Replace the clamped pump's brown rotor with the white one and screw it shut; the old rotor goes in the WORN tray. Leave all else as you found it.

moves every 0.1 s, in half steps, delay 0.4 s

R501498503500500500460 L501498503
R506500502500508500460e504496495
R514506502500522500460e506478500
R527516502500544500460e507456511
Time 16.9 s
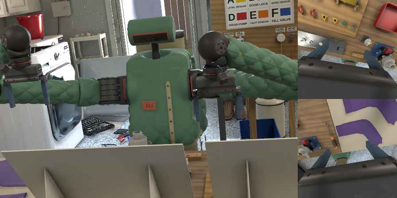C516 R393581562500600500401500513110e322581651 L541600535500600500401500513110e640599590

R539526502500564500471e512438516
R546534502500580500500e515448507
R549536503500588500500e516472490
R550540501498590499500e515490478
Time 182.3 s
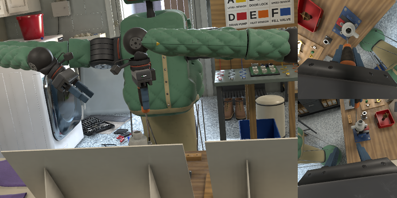C516 R437588591570571490487500401055e307545684 L486594566500600500468500595029e610557572

L503498503500386500500e500486500
L503496503500386500500
L503496503499386502500
L503498503500384500500e494486500
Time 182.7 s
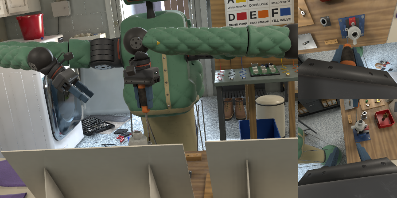C516 R437588591570571490487500401055e307545684 L486595566500600500410500543029e611554573

L501496503500386500500
L501496503500386500500
L501500503499444502500
L504502501500530500500
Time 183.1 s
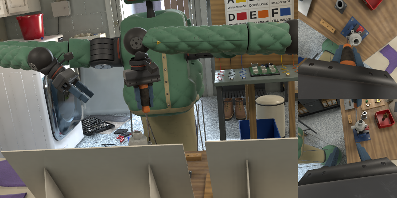C516 R437588591570571490487500401055e307545684 L486595567500600500407500464029e612550573

L504504501500592500500e495522494
L504502501498612499500
L504500501498614499500
L504500501498614499500e489520494
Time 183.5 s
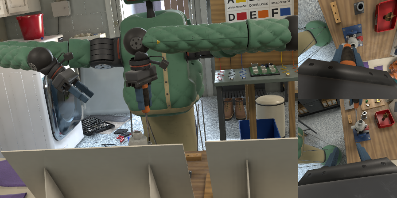C516 R437588591570571490487500401055e307545684 L486595567499600500439500421029e612547574

L502500501499614497500
L502500501499616497500
L502500501498614499500e494522494
L504500501500614500500
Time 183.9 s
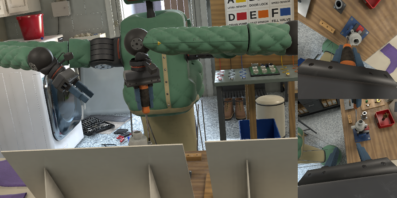C516 R437588591570571490487500401055e307545684 L486595567499600500401499486029e612551573

L504500501498616499500e493516496
L502500501498614499500
L502500501498612499500
L502500501498614499500e491518495
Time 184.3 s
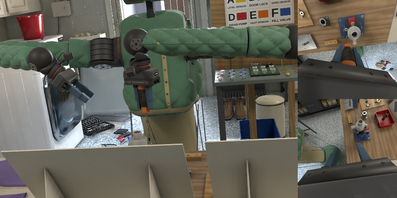C516 R437588591570571490487500401055e307545684 L486595567499600500422499562029e611554573

L502500501498616499500
L502500501498614499500
L502500501498614499500e491518495
L504500501498616499500
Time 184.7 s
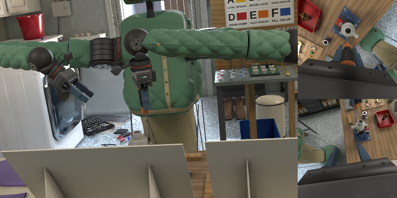C516 R437588591570571490487500401055e307545684 L486595567499600500491500600029e611558572

L503500503497616501500e492514498
L503500503497614501500
L501500503498612499500
L501500503498614499500e493514496
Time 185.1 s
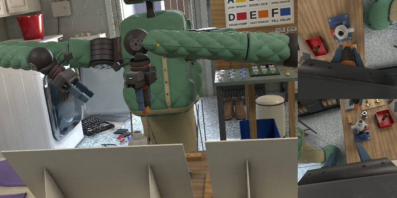C516 R437588591570571490487500401055e307545684 L486595566500600501566500575029e610560572

L502500501498616499500
L504500501500612500500
L504498501500614500500e495518496
L504496501498616499500
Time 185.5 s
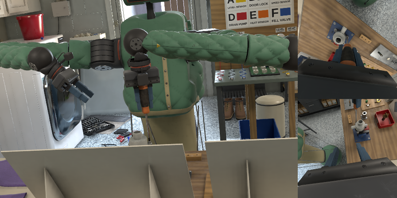C516 R437588591570571490487500401055e307546684 L486595567500600500600500504029e610563572

L504492501498588499500
L503492503498508499500
Re502500492 L503494503500428500500e496490499
L501496503500392500500
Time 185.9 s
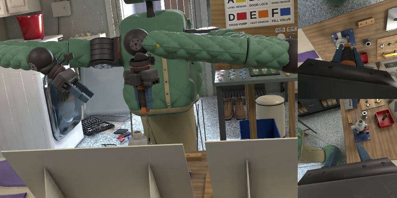C516 R437588591570571490487500401055e307545684 L486595567500600500572500431029e609565571

L502494501500388500500
L502496501500388500500
L502498501500384500500e496490499
L501498503500386500500
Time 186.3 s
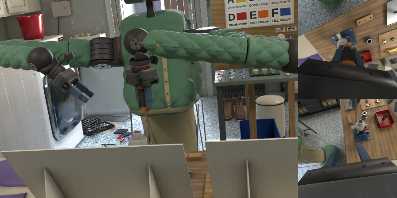C516 R437588591570571490487500401055e307545684 L486595567500600500577500436029e609565571

L501496503500384500500
L504496501500386500500e500490500
L504496501500386500500
L504496501500386500500
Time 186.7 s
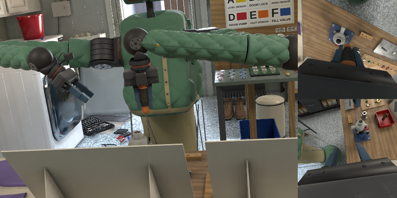C516 R437588591570571490487500401055e307544684 L486595566500600500599500511029e609563572

L501498503500386500500
L502496501499386502500e496488501
L501496503499388502500
L504496501500386500500
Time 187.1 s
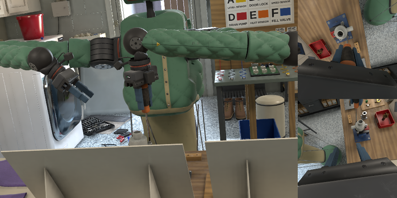C516 R437588591570571490487500401055e307544684 L486595566500600500561500580029e610559572

L503496503500386500500e496488499
L503496503500386500500
L503496503500384500500
L503500503500386500500e500492500
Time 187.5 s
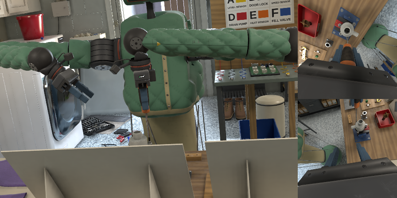C516 R437588591570571490487500401055e307545684 L486595566500600500484500599029e611557573

L502498501499388502500
L502496501500386500500e496482501
L503496503500386500500
L503496503498386499500
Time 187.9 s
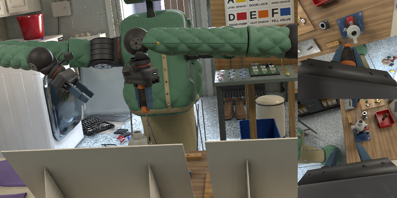C516 R437588591570571490487500401055e307544684 L486595567500600500417500556029e611554573

L503496503499386502500
L501496503500384500500e498486499
L501498503500390500500
L501500503500424500500
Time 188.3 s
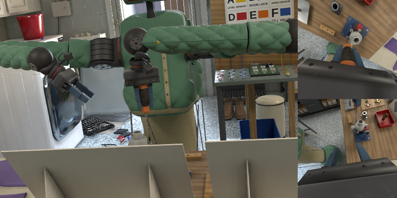C516 R437588591570571490487500401055e307545684 L486595567500600500402500480029e611550574

L503504503499464502500
L504504501
hold
hold
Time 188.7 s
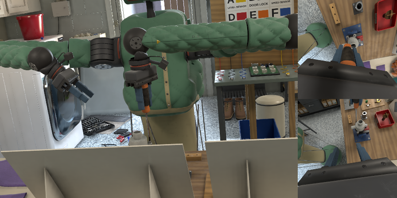C516 R437588591570571490487500401055e307544684 L486595567500600500445500417029e612546574

L502502501499544497500
L502502501499590497500e492516493
L504502501498614499500
L504502501500614500500
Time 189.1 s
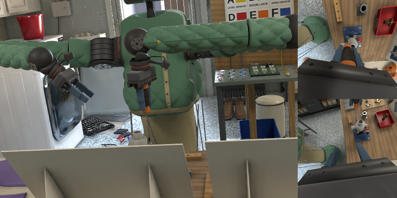C516 R437588591570571490487500401055e307544684 L486595567499600500451499413029e612546574

L504500501498614499500e495522494
L504500501498618499500
L504500501498616499500
L502500501499618497500e490522493
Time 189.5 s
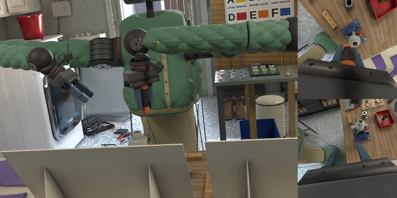C516 R437588591570571490487500401055e307544684 L486595567499600500411499454029e612548574

L502500501499614497500
L502500501498616499500e491514495
L504500501498616499500
L504500501498616499500
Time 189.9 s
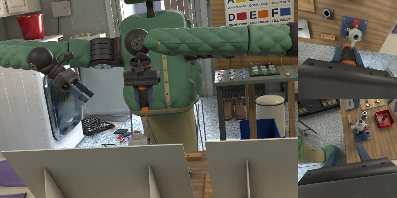C516 R437588591570571490487500401055e307545684 L486595567499600500406499534029e612553573

L502500501498616499500
L502500501498614499500e489520494
L502500501498618499500
L502500501498616499500e493514496
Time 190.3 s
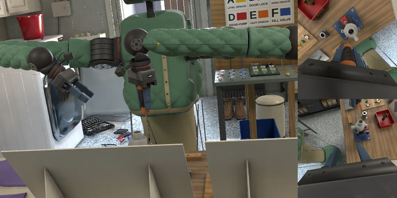C516 R437588591570571490487500401055e307544684 L486595567499600500460500592029e611555573

L502500501498614499500
L502500501498616499500
L504500501498616499500e495518496
L504500501497616501500
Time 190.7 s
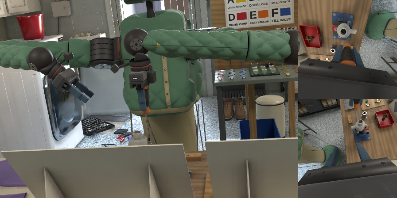C516 R437588591570571490487500401055e307544684 L486595567500600500538500593029e611559572

L503500503497616501500
L501500503498614499500e493516496
Re501508490 L501500503498618499500
L502500501498614499500
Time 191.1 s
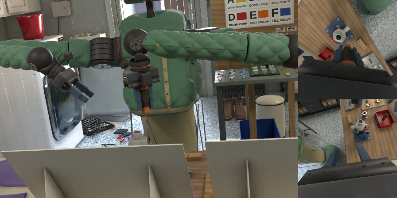C516 R437588591570571490487500401055e307544684 L486595567500600501593500536029e610561572

L504498501498612499500
L504494501500614500500e492510498
L504492501500558500500
L504492501498472499500
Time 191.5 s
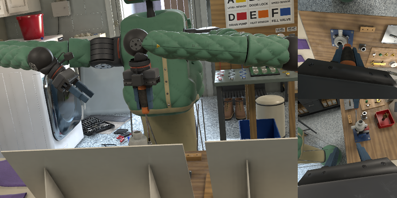C516 R437588591570571490487500401055e307545684 L486595567500600500590500457029e609563572

L503494503498410499500
L501496503500390500500e496490499
L501496503499384502500
L502496501499384502500
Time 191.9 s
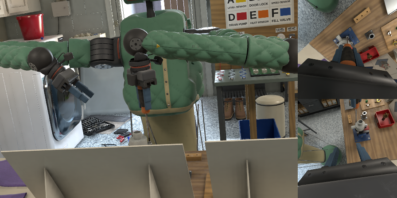C516 R437588591570571490487500401055e307545684 L486595567500600500555500417029e609565571

L502498501500384500500e496492499
L502498501500386500500
L501496503500388500500
L503496503500384500500e498490499
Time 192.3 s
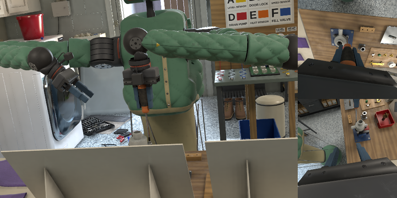C516 R437588591570571490487500401055e307545684 L486595567500600499598500479029e610562572

L504498501500384500500
L504496501500388500500
L502496501499386502500e500492500
L501496503499384502500
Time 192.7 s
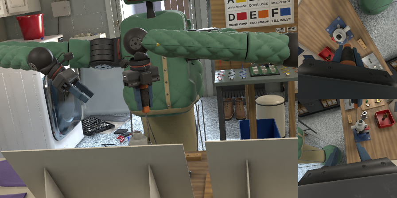C516 R437588591570571490487500401055e307546684 L486595567500600500583500556029e610560572

L503498503500386500500
L503498503500388500500e498492499
L502496501500386500500
L502496501500384500500e500484500
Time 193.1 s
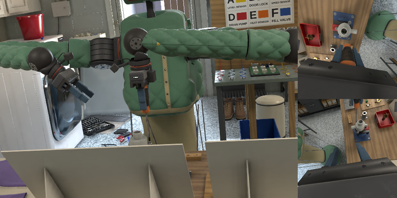C516 R437588591570571490487500401055e307545684 L486595566500600500516500599029e611557572

L503496503500384500500
L503496503499386502500
L503498503499388502500e496490501
L503498503500386500500
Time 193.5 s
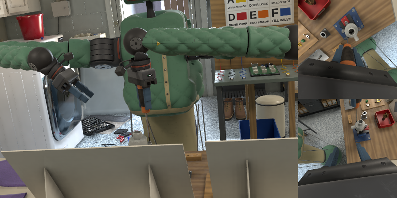C516 R437588591570571490487500401055e307545684 L486595566500600500440500580029e611554573

L503496503500386500500
L501496503500386500500e494484500
L501496503500384500500
L501496503500384500500
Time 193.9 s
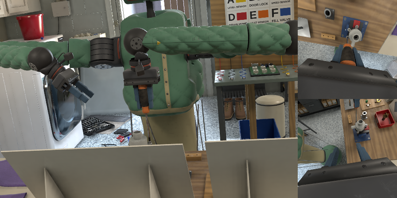C516 R437588591570571490487500401055e307545684 L486595567500600500401500512029e612551573

L503498503499414502500
L504502501499492502500e499506497
L504504501500570500500e495516494
L504504501500608500500
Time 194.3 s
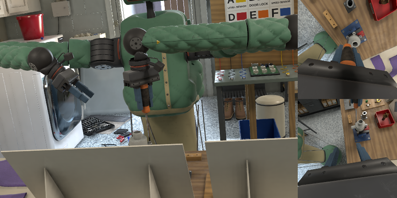C516 R437588591570571490487500401055e307546684 L486595567500600500423500436029e611547574

L504504501498616499500
L502500501498614499500e494524494
L502500501499614497500
L502500501498616499500
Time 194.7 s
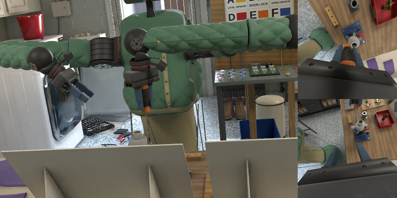C516 R437588591570571490487500401055e307545684 L486595567499600500419499441029e612546574

L504500501498616499500e489520494
L504500501498614499500
L504500501498616499500
L502500501498616499500e487516494
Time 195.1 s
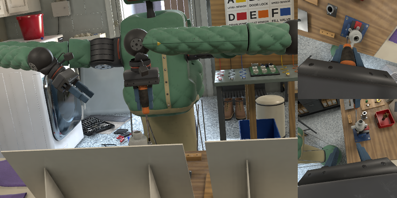C516 R437588591570571490487500401055e307545684 L486596567500600500402500519029e612551573

L502500501498612499500
L502500501498614499500
L502500501498614499500
L502500501498616499500e491518495
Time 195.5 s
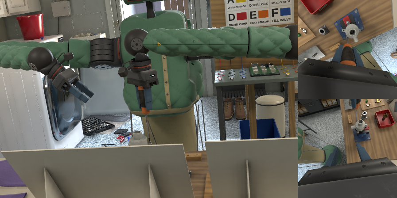C516 R437588591570571490487500401055e307546684 L486596567499600500445499584029e612555573

L502500501498614499500
L502500501498614499500
L502500501498614499500e493514496
L504500501497616501500
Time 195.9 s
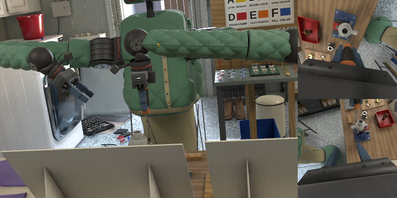C516 R437588591570571490487500401055e307545684 L486596567500600500523500597029e611558572

L503500503497614501500
L503500503498614499500
L501500503498614499500e493516496
L502500501498614499500
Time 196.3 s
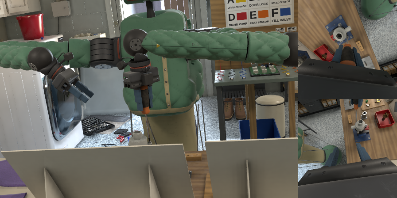C516 R437588591570571490487500401055e307545684 L486596566500600501586500550029e610560572

L504500501500614500500
L504500501500614500500e492516498
L504500501498612499500
L503500503498580499500
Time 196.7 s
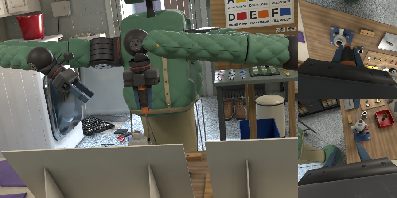C516 R437588591570571490487500401055e307545684 L486596567500600500596500472029e610563572

hold
L504500501500506500500
L504500501500500500500
hold
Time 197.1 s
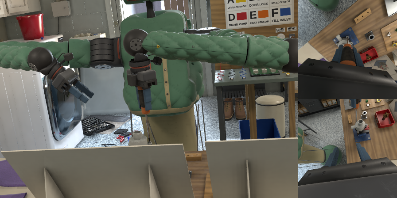C516 R437588591570571490487500401055e307546684 L486596567500600500548500412029e609565571

hold
L504496501
L504492501500496500500
L504492501500462500500
L501492503498420499500e492488498
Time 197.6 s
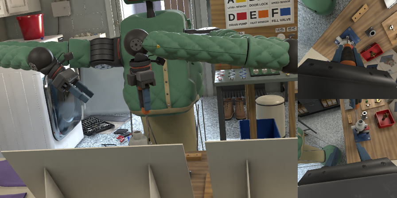C516 R437588591570571490487500401055e307545684 L486596567500600500542500409029e609565571

L501494503498394499500e494486498
L501496503500386500500
L501498503500384500500e496490499
L502498501500384500500
L502496501500388500500
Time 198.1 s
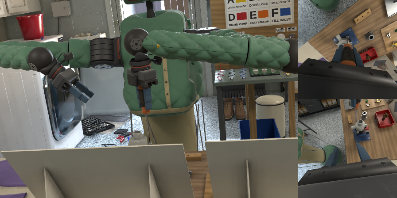C516 R437588591570571490487500401055e307545684 L486595567500600500564500423029e610564572

L504496501500388500500e496492499
L504498501500388500500
L503496503499388502500
L501498503499386502500e500490500
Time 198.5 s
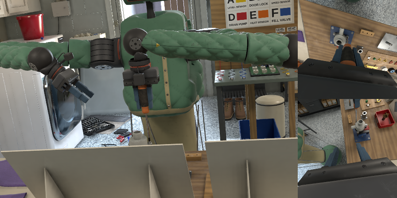C516 R437588591570571490487500401055e307546684 L486595567500600500600500494029e610561572

L502496501500384500500
L502496501500386500500
L503498503500386500500e498492499
L503496503500386500500
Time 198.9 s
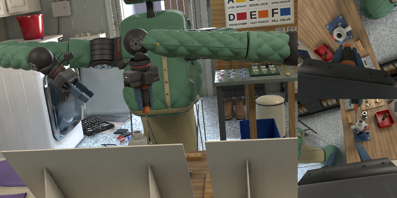C516 R437588591570571490487500401055e307546684 L486595566500600500574500567029e610559572

L504496501499388502500
L504498501499386502500e496488501
L503498503500386500500
L501496503500388500500
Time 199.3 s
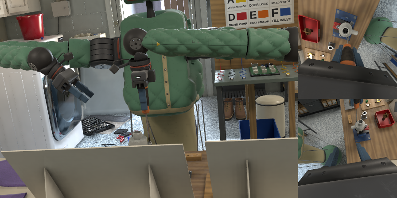C516 R437588591570571490487500401055e307545684 L486595566500600500492500600029e611555573

L501496503500386500500e498486499
L503496503500384500500
L503496503500384500500
L503498503499384502500e497488501
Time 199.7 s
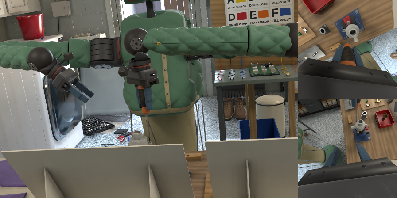C516 R437588591570571490487500401055e307545684 L486595566500600500429500571029e611552573

L504498501499386502500
L503496503500388500500
L501496503500386500500e494482500
L501498503500428500500
